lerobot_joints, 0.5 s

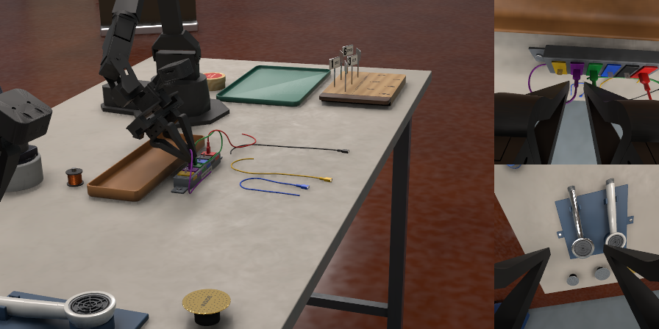R joints 0 -4 99 1 85 0, 395 -469 199, -1 1 -100, 1 100 1, 66. L joints 75 17 115 -54 57 116, 292 131 52, 67 9 -73, -13 99 0, 18. Camera 1020 -1024 542, -44 83 -35, 89 46 -3
{"right_j1.pos": -0.1, "right_j2.pos": -3.8, "right_j3.pos": 99.2, "right_j4.pos": 0.5, "right_j5.pos": 85.4, "right_j6.pos": 0.4, "right_grip.pos": 100, "left_j1.pos": 75.2, "left_j2.pos": 16.6, "left_j3.pos": 114.5, "left_j4.pos": -53.7, "left_j5.pos": 56.6, "left_j6.pos": 116.4, "left_grip.pos": 27}

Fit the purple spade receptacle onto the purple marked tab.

{"right_j1.pos": -0.1, "right_j2.pos": -3.8, "right_j3.pos": 99.2, "right_j4.pos": 0.5, "right_j5.pos": 85.4, "right_j6.pos": 0.4, "right_grip.pos": 100, "left_j1.pos": 74.5, "left_j2.pos": 12.3, "left_j3.pos": 112.3, "left_j4.pos": -43.6, "left_j5.pos": 57.9, "left_j6.pos": 105.7, "left_grip.pos": 27}
